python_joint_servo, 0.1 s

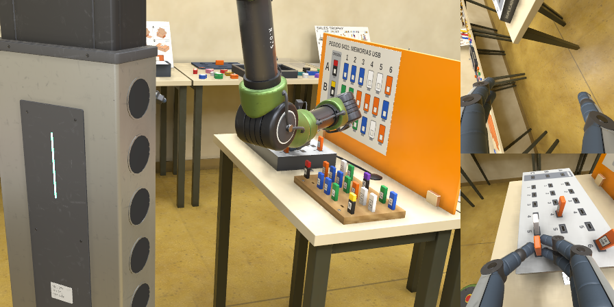R joints 17 8 84 60 -103 22, 585 -188 830, 60 48 -64, 64 -77 1, 7, tips 0 -12 144, 12 13 146, -12 13 146. L joints 0 -9 119 0 -104 0, 510 221 866, 72 0 -69, -69 0 -72, 126, tips 0 75 145, 12 -74 147, -12 -74 147. Torso joints 623. Base. Camera -800 -544 1263, 89 34 -31, 37 -93 5
right.servo_j([0.301, 0.144, 1.466, 1.040, -1.803, 0.389])
right.gripper.move(0.007)
right.move_thumb(0.000, -0.012, 0.144)
right.move_index(0.012, 0.013, 0.146)
right.move_middle(-0.012, 0.013, 0.146)
left.servo_j([0.002, -0.150, 2.074, 0.002, -1.814, -0.001])
left.gripper.move(0.126)
left.move_thumb(0.000, 0.075, 0.145)
left.move_index(0.012, -0.074, 0.147)
left.move_middle(-0.012, -0.074, 0.147)
torso.move(0.623)
base.move(0.000, 0.000, 0.000)

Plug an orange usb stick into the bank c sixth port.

right.servo_j([0.301, 0.141, 1.517, 1.051, -1.827, 0.432])
right.gripper.move(0.011)
right.move_thumb(0.000, -0.014, 0.144)
right.move_index(0.012, 0.016, 0.146)
right.move_middle(-0.012, 0.015, 0.146)
left.servo_j([0.002, -0.149, 2.073, 0.002, -1.814, -0.001])
